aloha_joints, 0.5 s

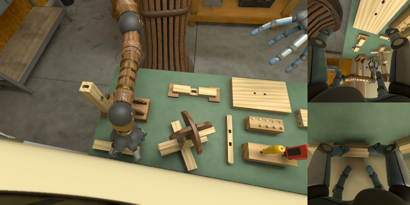R joints -17 44 23 56 -22 -83 -38, 895 -198 85, 24 -11 -96, 80 58 13, 83, tips 0 -51 179, 51 0 179, 0 51 179, -51 0 179. L joints 94 61 -86 108 -84 89 68, 533 442 268, 10 -57 -82, 60 69 -41, 195, tips 0 110 179, 110 0 179, 0 -110 179, -110 0 179. Torso joints 468. Base. Camera 990 -24 802, -41 -7 -91, 1 100 -8
[1.644, 1.071, -1.501, 1.891, -1.461, 1.546, 1.183, 1.00, 0.000, 0.110, 0.179, 0.110, 0.000, 0.179, 0.000, -0.110, 0.179, -0.110, 0.000, 0.179, -0.289, 0.766, 0.408, 0.977, -0.376, -1.443, -0.661, 0.42, 0.000, -0.051, 0.179, 0.051, 0.000, 0.179, 0.000, 0.051, 0.179, -0.051, 0.000, 0.179, 0.468, 0.000, 0.000, 0.000]

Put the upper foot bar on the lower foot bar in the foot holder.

[1.645, 1.070, -1.501, 1.891, -1.460, 1.547, 1.183, 1.00, 0.000, 0.110, 0.179, 0.110, 0.000, 0.179, 0.000, -0.110, 0.179, -0.110, 0.000, 0.179, -0.260, 0.771, 0.399, 0.829, -0.375, -1.300, -0.628, 0.42, 0.000, -0.052, 0.178, 0.051, 0.000, 0.179, 0.000, 0.051, 0.179, -0.051, 0.000, 0.179, 0.468, 0.000, 0.000, 0.000]
